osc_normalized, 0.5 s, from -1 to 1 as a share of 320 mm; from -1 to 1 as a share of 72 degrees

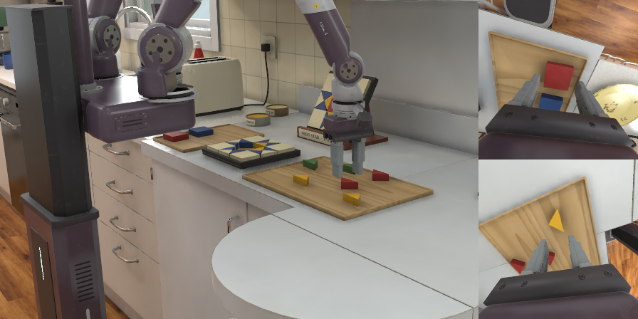R 356 -440 74, 1 1 -100, -98 20 -1, 40. L 343 310 59, 1 0 -100, -5 100 0, 70. Base. Camera -618 -1460 499, 54 80 -27, 82 -57 -4

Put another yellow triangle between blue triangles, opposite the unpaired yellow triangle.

[-0.009, -0.074, -0.046, -0.006, 0.002, 0.062, 0.14, 0.000, -0.001, 0.000, 0.000, 0.000, 0.000, -0.49, 0.000, 0.000, 0.000]
